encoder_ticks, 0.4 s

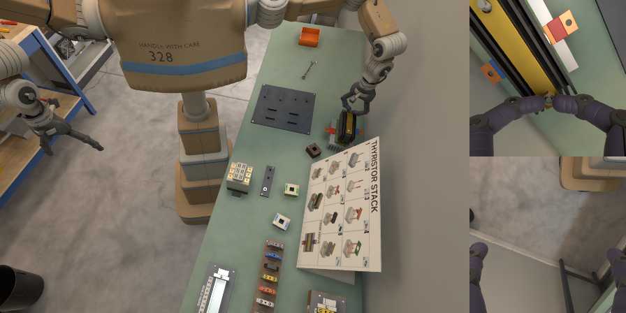R joints -31 140 24 126 -50 22 69, 314 -352 290, 0 0 -100, 0 100 0, 126, tips 0 -74 146, 0 74 147. L joints 72 104 -101 90 -62 4 115, 138 649 126, -1 0 -100, -79 -62 1, 7, tips 0 13 130, 0 -11 131. Torso joints 668. Base. Camera 773 87 918, -51 6 -86, 12 99 -1
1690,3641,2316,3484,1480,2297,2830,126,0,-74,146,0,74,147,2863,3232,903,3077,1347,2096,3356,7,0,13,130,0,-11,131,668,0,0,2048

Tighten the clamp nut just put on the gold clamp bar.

1689,3641,2316,3484,1480,2296,2831,126,0,-74,146,0,74,147,2788,3228,952,3083,1371,2106,2793,0,0,2,124,0,6,120,668,0,0,2048
